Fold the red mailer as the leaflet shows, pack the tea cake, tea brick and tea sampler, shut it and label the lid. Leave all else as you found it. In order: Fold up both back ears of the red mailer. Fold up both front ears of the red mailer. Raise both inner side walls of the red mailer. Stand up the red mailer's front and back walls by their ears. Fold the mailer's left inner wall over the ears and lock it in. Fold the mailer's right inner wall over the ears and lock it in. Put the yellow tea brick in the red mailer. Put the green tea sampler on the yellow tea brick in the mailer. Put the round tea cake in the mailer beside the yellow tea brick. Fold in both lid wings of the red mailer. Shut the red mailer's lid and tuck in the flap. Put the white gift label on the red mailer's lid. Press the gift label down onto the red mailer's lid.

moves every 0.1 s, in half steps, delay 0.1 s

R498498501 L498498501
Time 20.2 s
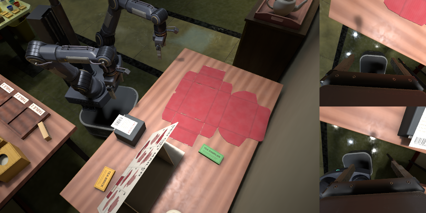C556 R434706419500600500479500402110e356644426 L492707491500600500479500402110e431651539

R498496501 L498496501
R499488503e502490499 L498488501e500490500
R499478503e502478499 L499478503e500478500
R498468501e500468500 L499468503e500468500
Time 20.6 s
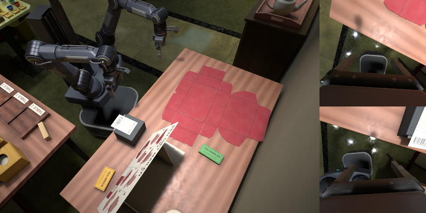C556 R434704419500600500479500402110e356643426 L492706491500600500479500402110e431650539

R498460501e500462500 L498460501e500462500
R498452501e500458500 L498452501e502460499
R498446501e500458500 L498446501e502458499
R498452501e500458500 L499452503e502458499
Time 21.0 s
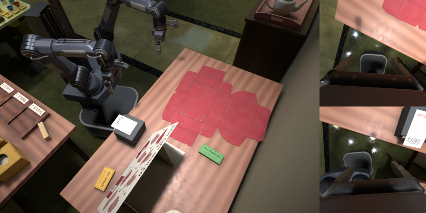C556 R434695419500600500479500402110e356636426 L492696491500600500479500402110e431642539

R499454503e502458499 L499454503e500458500
R499456503e502458499 L498456501e500458500
R498458501e501458502 L498458501e500458500
R498460501e501458502 L498460501e500460500
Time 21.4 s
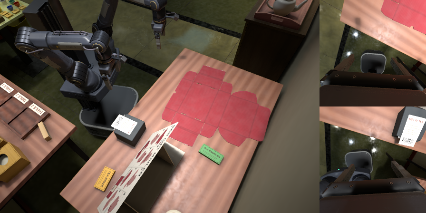C556 R434685419500600500479500402110e356626426 L492687491500600500479500402110e431633539

R498458501e500458500 L499460503e500458500
R499456503e502458499 L498456501e500458500
R499456503e500458500 L498456501e500458500
R498456501e500458500 L498454501e500458500
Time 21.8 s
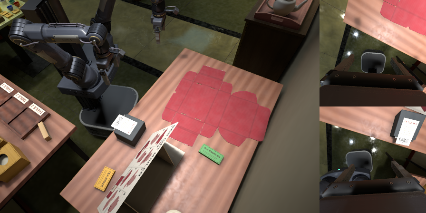C556 R434676419500600500479500402110e356617426 L492678491500600500479500402110e431624539

R498458501e500458500 L499458503e500458500
R496458502e500458500 L497458504e500458500
R497458504e500458500 L496458502e500460500
R499458503e502458499 L498458501e500458500
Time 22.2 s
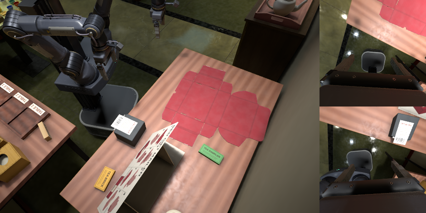C556 R434667419500600500479500402110e356608426 L492669491500600500479500402110e431615539

R498458501e502458499 L498458501e502458499
R498454501e502458499 L499456503e502458499
R498456501e500458500 L499456503e500458500
R499456503e502456499 L498456501e500458500
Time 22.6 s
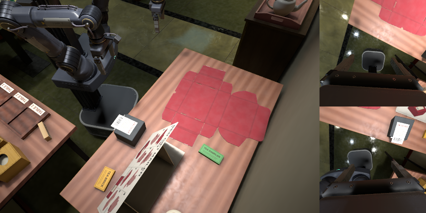C556 R434658419500600500479500402110e356599426 L492660491500600500479500402110e431606539

R498462501e502458499 L498460501e500458500
R498466501e500458500 L498468501e501458502
R497478504e501468502 L498478501e501468502
R497488504e501484502 L499488503e500484500
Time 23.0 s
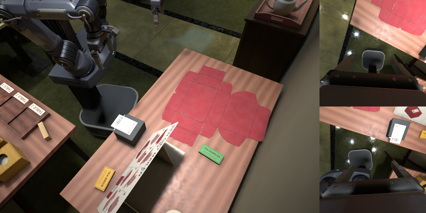C556 R434650419500600500479500402110e356590426 L492652491500600500479500402110e431597539

R498494501 L497494504
hold
hold
hold
B503499498
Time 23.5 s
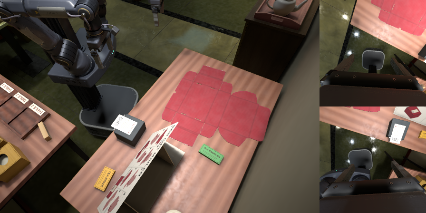C556 R434650419500600500479500402110e356588426 L492651491500600500479500402110e431595539

B512496494
B524492488
B535488482
B544485477
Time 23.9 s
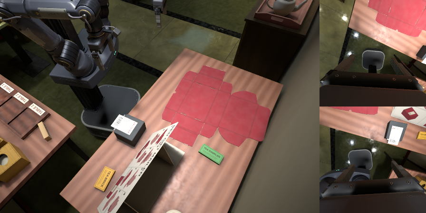C556 R437649414500600500477500403110e359588424 L498651484500600500476500403110e436595535

B552481473
B557479471
B561478468
B561479468
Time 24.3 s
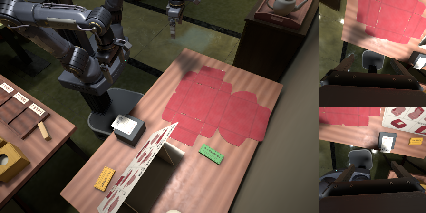C556 R450650395500600500469500405110e372588412 L516651460500600500468500405110e457595517

B558480470
B555480471
B548483475
B539486479
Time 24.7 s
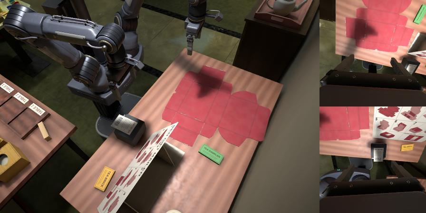C556 R462650373500600500460500408110e385588397 L534651431500600500460500408110e481595494

B530490484
B519494490
hold
hold
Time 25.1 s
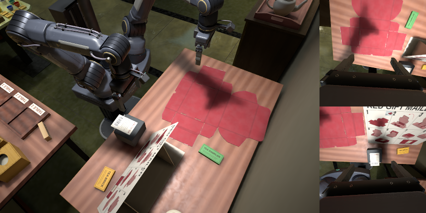C556 R467650363500600500456500410110e392588389 L540651419500600500456500410110e492595481

hold
hold
hold
hold
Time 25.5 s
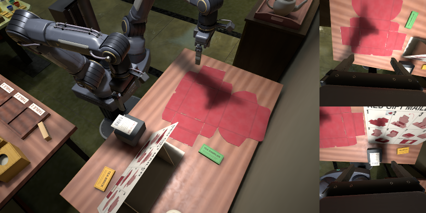C556 R466650363500600500456500410110e392588389 L540651419500600500456500410110e492595481

hold
R507498505500500500460 L502504506500500500460
R547500515500500500460 L524540516498500501460
R592502524502500499460 L549576529498500501460
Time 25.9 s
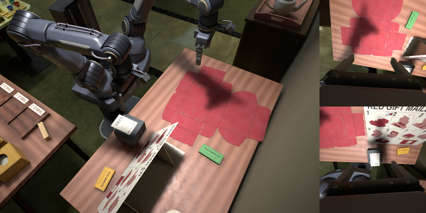C556 R468650363500600500456500410110e393588388 L541652419500600500456500410110e493595481

R614512528 L564596537497500500460
R612526525502500499460 L564596537496500501460
R602548518503500497460 L559594539496500501460
R596568507503502497462 L561594537497502500468
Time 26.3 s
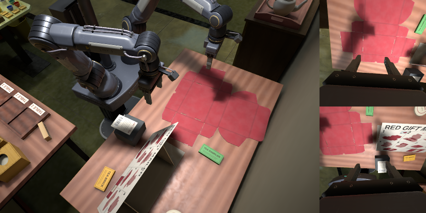C556 R492654368500600502456501410070e412589381 L555673427498600498456498410070e500599482

R581580499 L560592536497502500500
R571590494500500497500 L560592536
R569596491502500496500 L561594537496500501500
R567594492 L561592534
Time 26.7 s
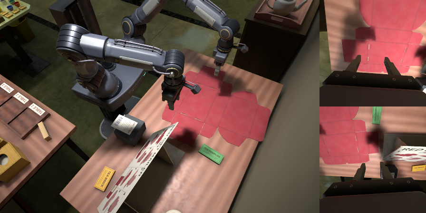C556 R510672368500600503456503410038e431594376 L568694434498600496455496411066e510607482

R567596492 L563594536497500500500
R569598491500500497500 L561596537497500500500
R566594488503500497500 L560592536497500500500
R565596489 L556588534497500500500
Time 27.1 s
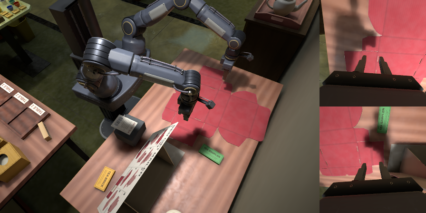C556 R525693366502600505456505410038e449603372 L582714442497600494455493411038e521620482

R566596491 L533554519
R567594492500500497500 L509516508
R566594491502502496500
R563590491 L497496500500500500500
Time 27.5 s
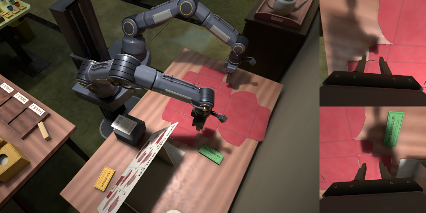C556 R540714364502600506456507411038e466619370 L588724445497600493455492411038e528630483

R539558493
R513518497
hold
hold
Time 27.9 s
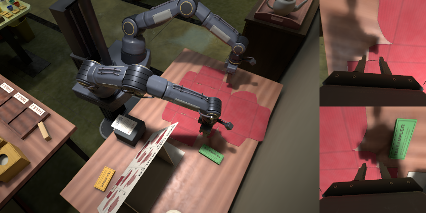C556 R547724363503600507455507411038e475632370 L588724445496600493455492411038e528630483

hold
hold
hold
R496496501
hold
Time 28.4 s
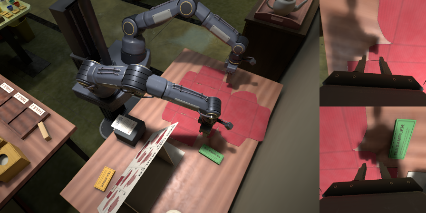C556 R547724363503600506455507411038e474631370 L588724445496600493455492411038e528630483

R497498500
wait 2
R501532502 L500530500
R504560502 L502558499
R504556502 L502554499
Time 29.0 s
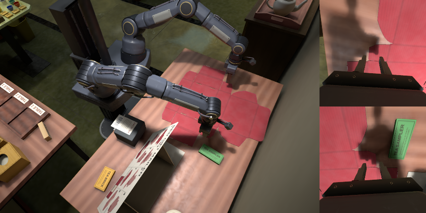C556 R547726363504600506455507411038e475632370 L588726445497600493455492411038e528632482

R504528505 L497528497
R503508513 L489508491
R506500519 L487500485
R507494520 L490494485
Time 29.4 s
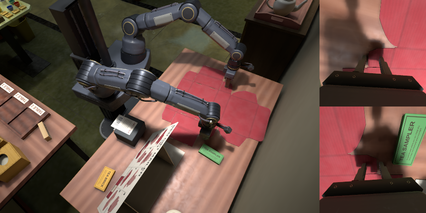C556 R548734364503600506455507411038e478637370 L588734444497600493455492411038e530636481

R505482515 L492482488
R507462518 L490462482
R506454519 L489454481
R498478504509498495500 L496478498493500504500
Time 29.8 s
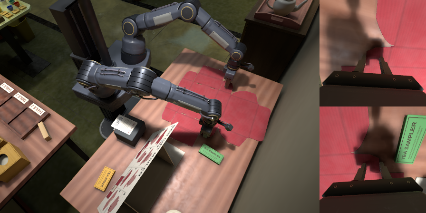C556 R549731366503600505455506411039e478635372 L587731443497600494456494411040e529634480

R488510486513498494500 L506510516488500505500
R490528482512500495500 L507530518488500505500
R496528493509502495500 L501530507490500503500
R501518507 L495518494493500504500
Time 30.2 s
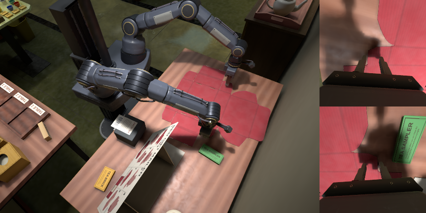C556 R548731364505599511456513411038e475636368 L588731444495599489456488411038e530635484

R504504517502500499500 L492502488
R508498522 L495498497
R510498523 L502498514
R515498539502498499500 L505498530
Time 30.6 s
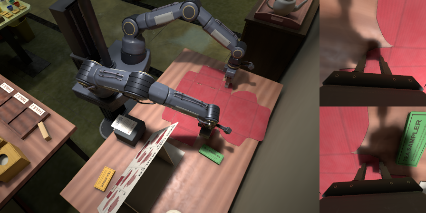C556 R549733366507599513455515412039e476638368 L588733444493599486456484412039e531637484

R519498550502496499500 L510498542500498500500
R521498556e517512520 L511498546
R521498556 L512496545
R518496545502498499500 L509498535498498501500
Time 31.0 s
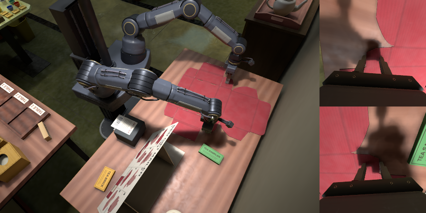C556 R552733374506599513457515411039e479638372 L590733452494599487457485411039e532636489

R513496534 L505498525
R505498522 L499498511
hold
hold
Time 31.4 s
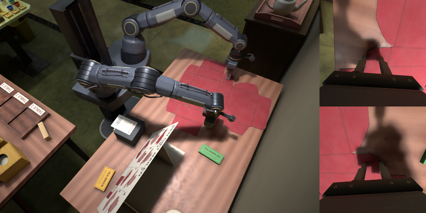C556 R555733380506599513457514411039e481639375 L592733459493599486458485411039e533636492

hold
R502484509 L493484492
R503468513 L491468489
R508452522 L489454481
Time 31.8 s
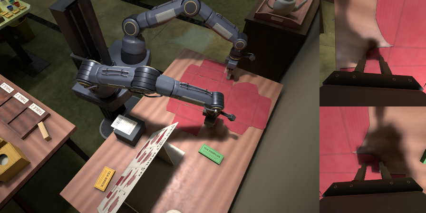C556 R555731380506599513457514411039e481639375 L592731459493599487458485411039e532636492

R512446532 L484446472
R518446545504498499500 L476444457496500501500
R523454554507500496500 L472454445494500502500
R525464560510500497500 L469462440491500505500
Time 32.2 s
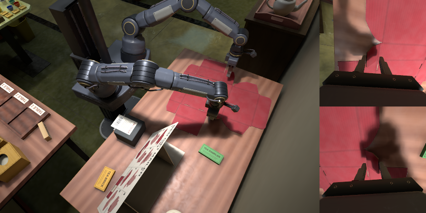C556 R558721387507599514458516411038e481634378 L589721452493599485458484411038e529629491

R528476563513500494500 L468476438487500506500
R529492567516500491500 L468492435482500507500
R528506563519500489500 L469506437481500508500
R525524557521500490500 L469524442481500508500
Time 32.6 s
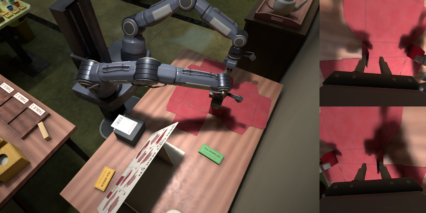C556 R565717400511596524459526413038e483635382 L583717439489596476459473413038e528627489

R520538548519500492500 L474536451481500508500
R514542535515500493500 L480542464485500507500
R508538522509500495500 L488538476491500505500
R503524513 L492524488494500502500
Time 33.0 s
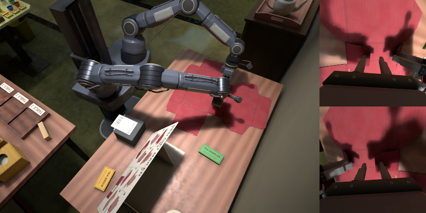C556 R569725410517592536461539417038e486642382 L578725430483592465461461417038e530632489

R498506501 L497504497499500498500
R490468482494500502500 L504468517507500496500
R480438462487500506500 L516438537513500494500
R470430444481500508500 L525432557518500490500
